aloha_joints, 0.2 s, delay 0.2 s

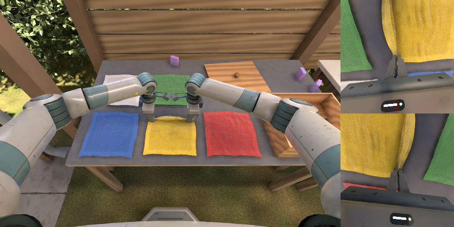R joints 56 22 -79 82 59 -83 -31, 616 -101 18, 1 1 -100, 100 0 1, 4. L joints 58 22 -82 81 -119 81 -30, 619 96 18, 0 0 -100, -100 0 0, 5. Torso joints 842. Base. Head 0 54. Camera 130 0 756, 58 0 -81, 0 -100 0
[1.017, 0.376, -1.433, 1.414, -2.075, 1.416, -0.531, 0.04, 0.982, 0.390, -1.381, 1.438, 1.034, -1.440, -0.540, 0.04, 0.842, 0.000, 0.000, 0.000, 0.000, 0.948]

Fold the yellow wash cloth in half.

[1.041, 0.432, -1.426, 1.594, -2.090, 1.481, -0.418, 0.02, 1.002, 0.440, -1.371, 1.612, 1.021, -1.513, -0.436, 0.02, 0.842, 0.000, 0.000, 0.000, -0.002, 0.949]
